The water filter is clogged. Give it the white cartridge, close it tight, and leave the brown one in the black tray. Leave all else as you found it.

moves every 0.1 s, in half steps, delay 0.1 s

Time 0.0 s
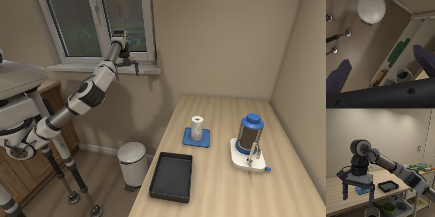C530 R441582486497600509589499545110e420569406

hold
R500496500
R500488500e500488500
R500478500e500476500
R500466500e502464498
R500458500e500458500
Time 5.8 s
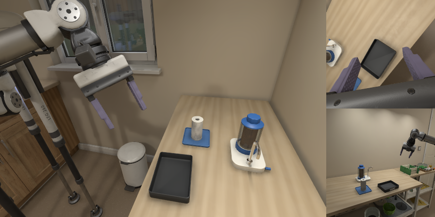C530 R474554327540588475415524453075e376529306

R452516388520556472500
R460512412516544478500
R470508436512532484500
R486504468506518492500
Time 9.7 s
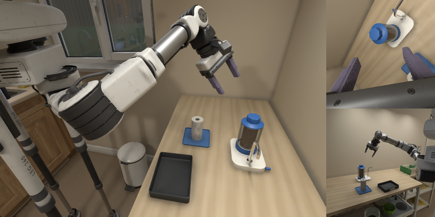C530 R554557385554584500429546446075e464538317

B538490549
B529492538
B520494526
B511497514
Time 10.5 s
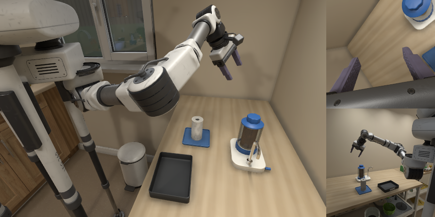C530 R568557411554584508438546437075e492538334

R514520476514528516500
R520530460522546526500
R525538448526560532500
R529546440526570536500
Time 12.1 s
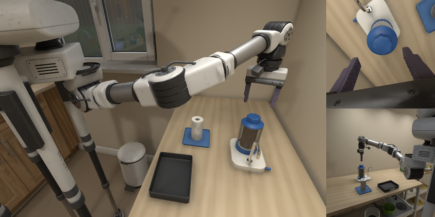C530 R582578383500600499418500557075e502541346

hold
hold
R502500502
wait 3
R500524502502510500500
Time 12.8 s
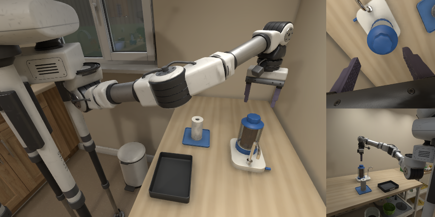C530 R582578383500600499418500557075e502541347

R498548502502522500500
R498568502500530500500
R498570502500530500460
R496564504500520500460
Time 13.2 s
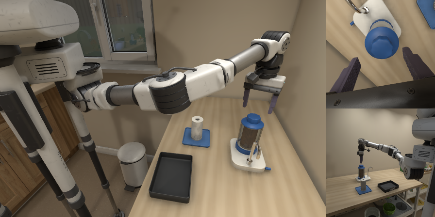C530 R582586383500600500426500567075e502545345

R498550502500508500460
R498528500
R500510500502500500463
hold
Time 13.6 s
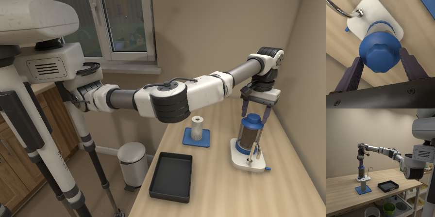C530 R581596384500600500432500573057e501550343

hold
hold
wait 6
R500498502500480500500
R500498502500456500500
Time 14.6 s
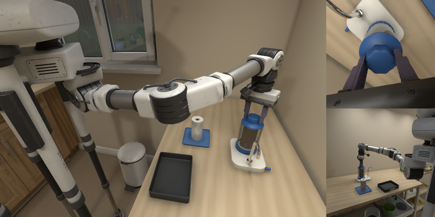C530 R581597383500600500431500573046e501550342

R500498502500424500500
R500498500498402500500
R500498500498388500500
R500498500498386500500
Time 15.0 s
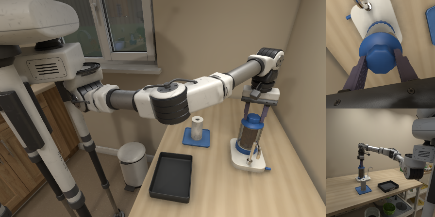C530 R581596383500600500407500536046e501550342

R498498502498386500500
R498498502498388500500
R498498502498388500500
R498498500498388500500
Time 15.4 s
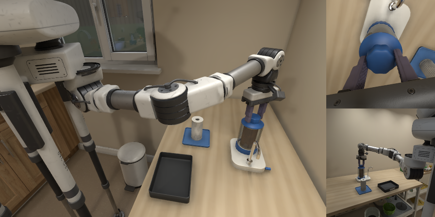C530 R581596383500600500408500460046e502550343

R498498500498386500500
R498498500498386500500e504508502
R498498500498388500500
R498498500498388500500
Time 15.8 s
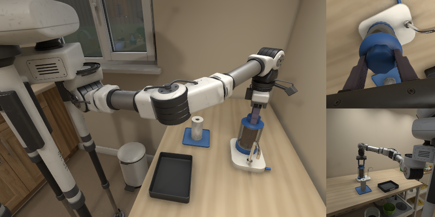C530 R581596384500600500464500407046e502551343

R498498500498388500500
R498498500498386500500
R498498500498386500500
R498498500498388498500
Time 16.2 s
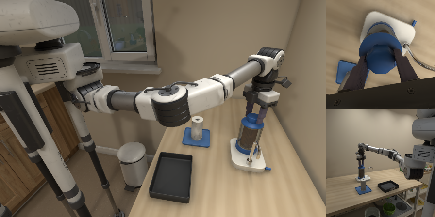C530 R581596384500600501539501408046e502552343

R498498500498388498500
R498498500498388498500
R498498498498386498500
R500498498498386498500
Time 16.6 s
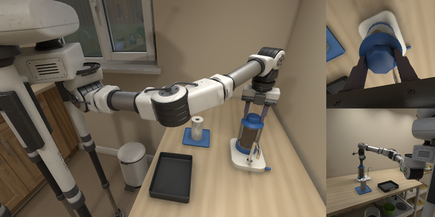C530 R581596384499600501593501462046e502552343

R500498498498388498500
R500498498498388496500
R500498500498388496500
R500498498498388496500
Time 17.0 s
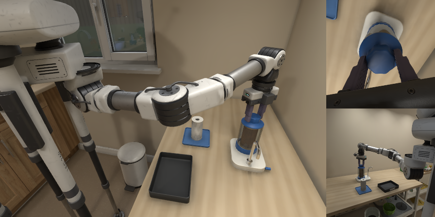C530 R581596384499600500592501538046e502552343

R500498498500388496500e498508494
R500498500502386498500
R500498500502386498500
R500498500502394498513
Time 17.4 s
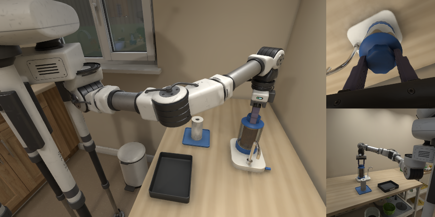C530 R581596384499600499539501592046e502553343

R500498500502432498500
R500498500502478498500
R500498500502518498500
R500498500502544500500
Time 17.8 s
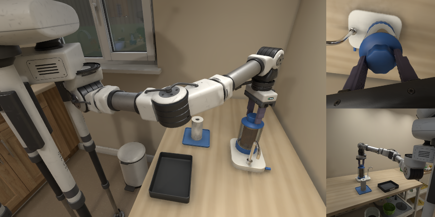C530 R581596384500600499491501600046e502553343

R500498500502576500500
R500498500502602500500
R500498500502616500500
R500498500502620500500
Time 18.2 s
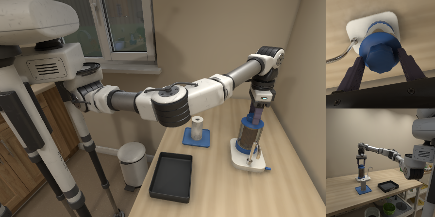C530 R581595384500600500537500593059e502552343

R500498500500620500500
R500498500500620500500e500504500
R500500500500620500500
R500500500502620500500
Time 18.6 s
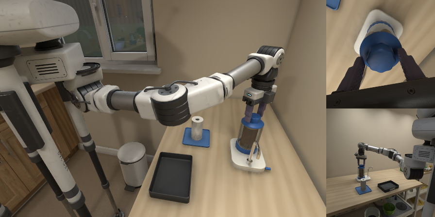C530 R581595384500600500593500536059e502552343

R500500500502620500500
R500500500502620500500
R500500500500620500500
R502500500500620500500
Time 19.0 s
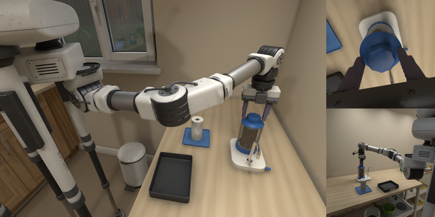C530 R581595384500600500589500455059e502552343

R500500500500620500500
R500500500502620500500
R500498500502620500500
R500500500502620500500
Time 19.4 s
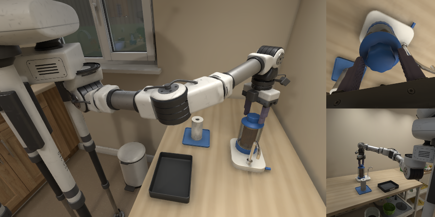C530 R581595384500600500527500404059e502551343

R500500500500620500500e500502500
R500500500500620500500
R500500500502620502500
R500500500502620500500
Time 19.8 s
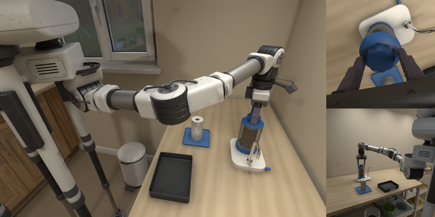C530 R581595384500600500447500415059e502551343

R500502500500620500500
R500502500500618500500
R500502500502620500500
R500502500502620500475
